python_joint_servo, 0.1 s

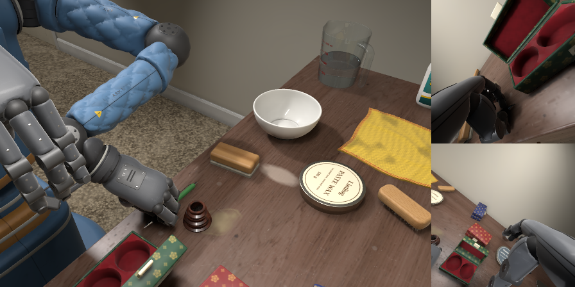R joints 123 17 -78 91 73 -97 71, 596 -29 287, 0 0 -100, 100 0 0, 96, tips 17 -13 122, 29 106 124, 6 107 125, -18 107 121. L joints 90 24 -92 108 35 -110 88, 570 140 3, 0 35 -94, -96 -25 -10, 0, tips 17 -34 108, 25 -55 109, 6 -44 75, -13 -40 67. Torso joints 196. Camera 921 -139 539, -48 60 -64, 79 61 -2
right.servo_j([2.145, 0.296, -1.361, 1.583, 1.275, -1.688, 1.238])
right.gripper.move(0.096)
right.move_thumb(0.017, -0.013, 0.122)
right.move_index(0.029, 0.106, 0.124)
right.move_middle(0.006, 0.107, 0.125)
right.move_ring(-0.018, 0.107, 0.121)
left.servo_j([1.578, 0.418, -1.610, 1.892, 0.613, -1.914, 1.535])
left.gripper.move(0.000)
left.move_thumb(0.017, -0.034, 0.108)
left.move_index(0.025, -0.055, 0.109)
left.move_middle(0.006, -0.044, 0.075)
left.move_ring(-0.013, -0.040, 0.067)
torso.move(0.196)

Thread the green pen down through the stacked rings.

left.servo_j([1.576, 0.417, -1.612, 1.891, 0.612, -1.913, 1.535])
left.move_thumb(0.018, -0.037, 0.106)
left.move_index(0.025, -0.051, 0.106)
left.move_middle(0.006, -0.044, 0.072)
left.move_ring(-0.013, -0.040, 0.064)
